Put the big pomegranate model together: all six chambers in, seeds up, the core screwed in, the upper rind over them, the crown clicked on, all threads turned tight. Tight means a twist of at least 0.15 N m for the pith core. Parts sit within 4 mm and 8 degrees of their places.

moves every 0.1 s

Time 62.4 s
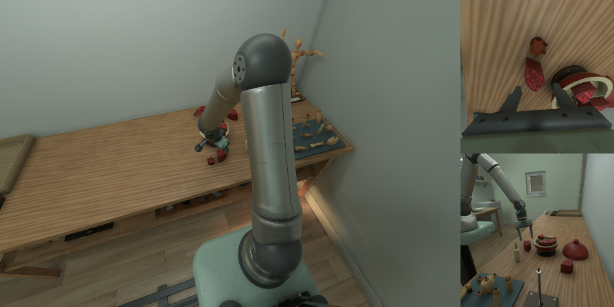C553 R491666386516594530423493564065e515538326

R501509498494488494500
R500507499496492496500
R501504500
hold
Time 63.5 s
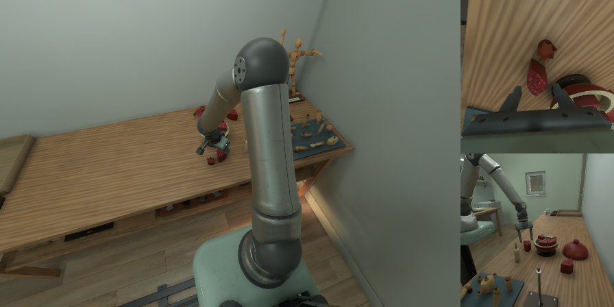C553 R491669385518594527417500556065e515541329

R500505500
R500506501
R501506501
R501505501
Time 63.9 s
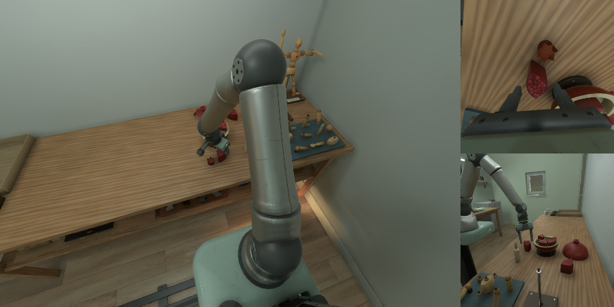C553 R491672386518594527417500556065e515542331

R500505500
R500505500
R500506501
R500506501
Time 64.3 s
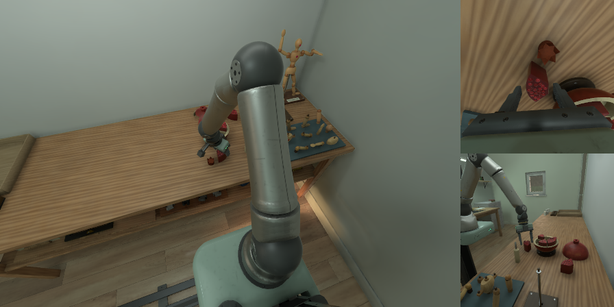C553 R491674386518594527417500556065e514543332

R500505500
hold
hold
hold
R501500500500500500460
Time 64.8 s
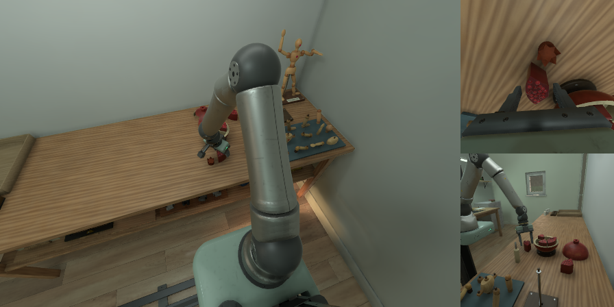C553 R491675386518594527417500556065e513544333

R500500500500500500460
R500500500500500500460
R500500500500500500490
R500500500500500500490
R500500500500500500490
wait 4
R500497500
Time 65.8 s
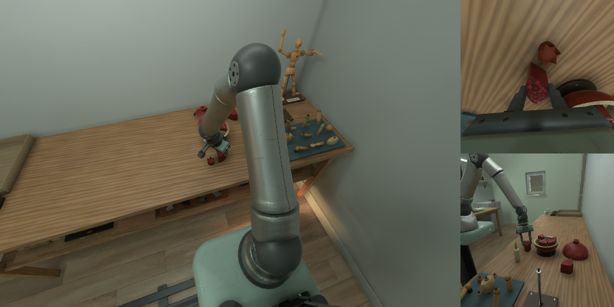C553 R491675386518594527417500556044e513544333

R500493500500502500500
R501489499500507500500
R501486498500512500500
R501484497500516500500
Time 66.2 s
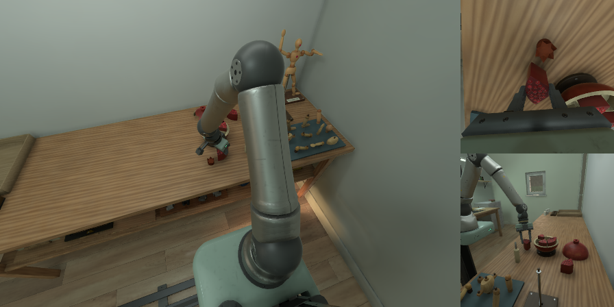C553 R492671385521595525423500564044e514542331

R501484498500518500500
R501485498500518500500
R500485499500518500500
R499485500500519500500
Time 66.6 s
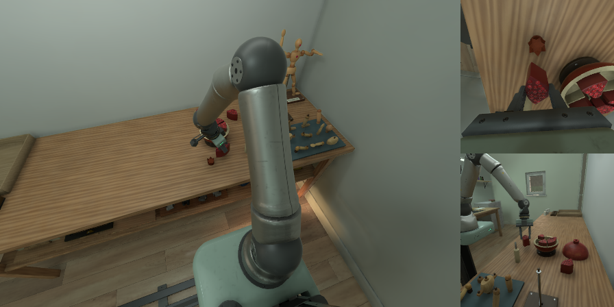C553 R492664385527595518444500583044e514540328

R499485501500519500500
R499486502500518500500
R498486504500518500500
R496487505500518500500
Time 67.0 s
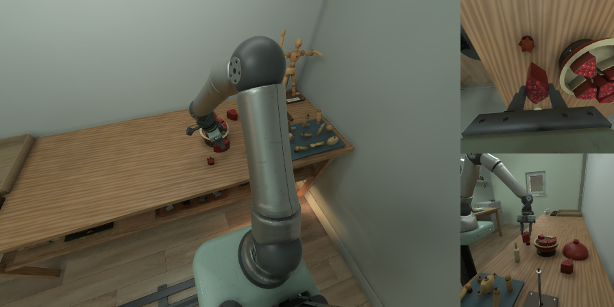C553 R491657386531595510470500595044e513540327

R496487505500518500500
R495488506500519500500
R494489508500519500500
R494490509500518500500
